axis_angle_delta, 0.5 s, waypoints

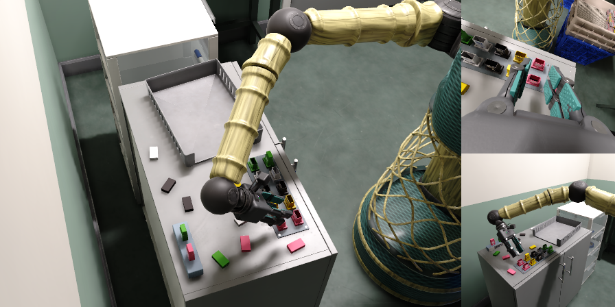R 797 -145 88, -68 19 -70, 28 96 -1, 36. Base. Camera 1398 349 1264, -42 -47 -78, -77 64 2

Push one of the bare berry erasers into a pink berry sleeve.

position: 1.3 7.5 -1.6; rotation: 0.08 -0.01 1.00 5.3
base: 0.0 0.0 -0.1
